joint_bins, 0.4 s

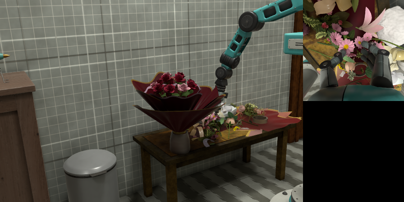R joints -18 102 56 -7 10 36, 547 206 104, 15 17 -97, 95 -29 10, 34, tips 0 -25 122, 19 24 123, 0 24 123, -19 24 123. Camera -714 1235 604, 86 -43 -25, -46 -89 -6

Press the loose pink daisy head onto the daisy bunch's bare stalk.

128 125 133 128 126 127 85 128 128 128 128 128 128 128 128 128 128 128 128
